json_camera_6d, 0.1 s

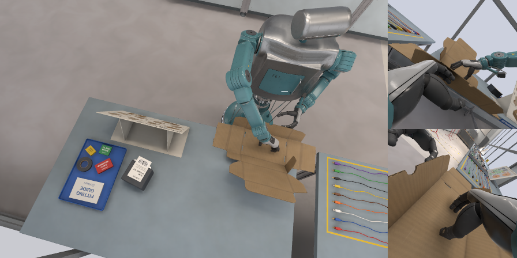R 415 100 1253, -6 40 92, 94 33 -8, 56, tips 15 12 125, 21 83 125, 4 83 125. L 510 -46 1283, -98 18 3, -16 -91 39, 55, tips 15 -12 124, 21 -82 125, 4 -82 125. Base. Camera 2056, 3 -39 -92
{"right": {"position": [0.415, 0.100, 1.253], "rotation": [0.334, -0.857, 0.394, 0.941, 0.329, -0.082], "gripper": 0.056, "thumb": [0.015, 0.012, 0.125], "index": [0.021, 0.083, 0.125], "middle": [0.004, 0.083, 0.125]}, "left": {"position": [0.510, -0.046, 1.283], "rotation": [-0.093, -0.379, -0.921, -0.156, -0.908, 0.389], "gripper": 0.055, "thumb": [0.015, -0.012, 0.124], "index": [0.021, -0.082, 0.125], "middle": [0.004, -0.082, 0.125]}, "base": [0.000, 0.000, 0.000]}

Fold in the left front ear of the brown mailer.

{"right": {"position": [0.413, 0.100, 1.265], "rotation": [0.327, -0.863, 0.385, 0.941, 0.333, -0.053], "gripper": 0.057, "thumb": [0.014, 0.012, 0.125], "index": [0.022, 0.086, 0.126], "middle": [0.004, 0.081, 0.126]}, "left": {"position": [0.523, -0.042, 1.284], "rotation": [-0.080, -0.383, -0.920, -0.143, -0.909, 0.391], "gripper": 0.055, "thumb": [0.015, -0.012, 0.124], "index": [0.021, -0.082, 0.125], "middle": [0.004, -0.082, 0.125]}, "base": [0.000, 0.000, 0.000]}
